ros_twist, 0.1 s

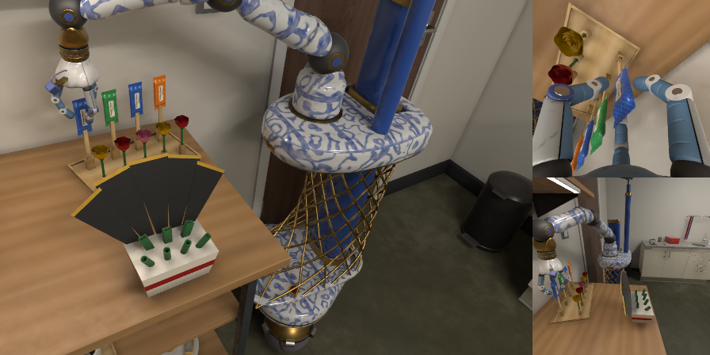R 676 -110 176, 2 -6 -100, 30 -95 6, 37, tips 0 -27 146, 23 13 146, -23 13 146. Base. Camera 778 870 762, -44 -65 -62, -87 47 12

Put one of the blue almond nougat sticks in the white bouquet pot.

twist: {linear: {x: 0.000, y: 0.005, z: -0.005}, angular: {x: 0.00, y: 0.00, z: 0.00}}
gripper: {position: 0.034}
thumb: {thumb_x: 0.000, thumb_y: 0.000, thumb_z: 0.000}
index: {index_x: 0.000, index_y: 0.000, index_z: 0.000}
middle: {middle_x: 0.000, middle_y: 0.000, middle_z: 0.000}
cmd_vel: {linear: {x: 0.000, y: 0.000}, angular: {z: 0.00}}
